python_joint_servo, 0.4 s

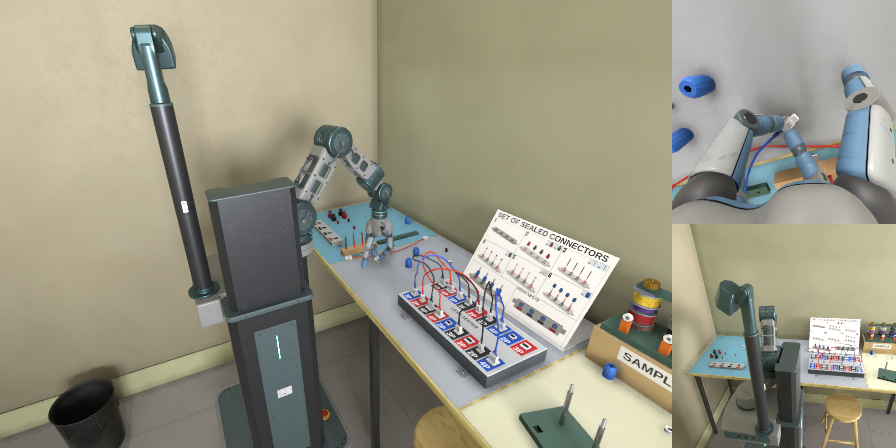R joints 122 -44 31 113 1 38 -106, 43 -489 35, -2 3 -100, 89 46 0, 8, tips 0 -13 157, 101 0 154, 0 14 157, -102 0 154. Torso joints 592. Base. Camera -1062 148 731, 84 -35 -40, -41 -91 -5
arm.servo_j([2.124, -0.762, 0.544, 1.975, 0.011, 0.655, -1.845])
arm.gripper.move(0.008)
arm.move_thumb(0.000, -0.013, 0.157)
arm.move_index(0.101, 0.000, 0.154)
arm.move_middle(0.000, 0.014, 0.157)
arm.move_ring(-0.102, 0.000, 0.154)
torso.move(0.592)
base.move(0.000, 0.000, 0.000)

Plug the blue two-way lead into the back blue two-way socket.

arm.servo_j([2.126, -0.759, 0.572, 1.982, 0.011, 0.620, -1.850])
arm.gripper.move(0.000)
arm.move_thumb(0.000, -0.010, 0.156)
arm.move_index(0.108, 0.000, 0.150)
arm.move_middle(0.000, 0.009, 0.154)
arm.move_ring(-0.109, 0.000, 0.150)
